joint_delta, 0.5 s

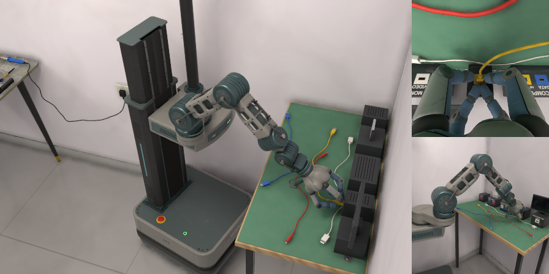R joints 55 -56 40 100 -12 -8 -58, 749 -59 61, 72 22 -66, 24 81 53, 20, tips 0 -30 153, 24 0 155, 0 9 152, -9 0 152. Torso joints 521. Camera 1088 -1202 1401, -47 58 -67, 81 59 -6

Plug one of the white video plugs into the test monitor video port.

R500500500501500500500483t500503504i504500502m500476482r523500482
